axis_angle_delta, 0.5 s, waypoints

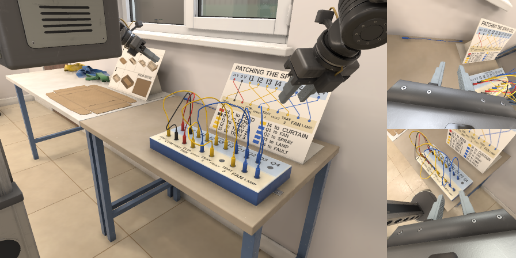R 408 -369 1048, 33 56 -76, 86 -50 0, 36. L 598 345 1017, 65 -46 -61, -41 -88 23, 31. Base. Camera -128 -601 1208, 65 64 -40, 70 -71 1

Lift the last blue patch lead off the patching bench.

right position: 0.3 0.0 -0.1; rotation: 0.02 0.98 0.20 0.3
left position: 0.3 0.0 -0.2; rotation: -0.02 0.99 -0.13 0.2
base: 13.2 0.0 0.2
